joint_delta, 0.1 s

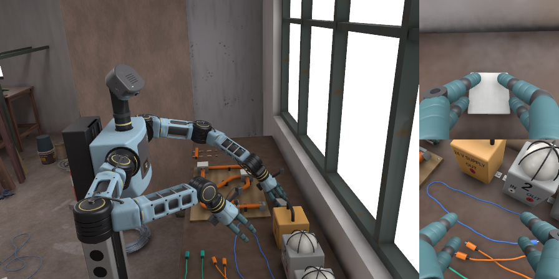R joints 68 94 -70 128 -93 52 -85, 460 -302 170, 49 29 -82, 50 -87 0, 80, tips 19 -48 131, 19 48 131, -19 48 131, -19 -48 131. L joints 78 18 -98 64 -127 52 -30, 677 88 32, 57 -2 -82, -4 -100 0, 20, tips 19 18 131, 19 -18 131, -19 -35 131, -19 35 131. Torso joints 692. Base. Camera 391 -1237 832, -1 94 -35, 100 -1 -6

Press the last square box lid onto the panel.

R500501500501500500500501t500500500i500500500m500500500r500500500 L536530513568513547509499t500500499i500500500m500515498r500485498 B500500500
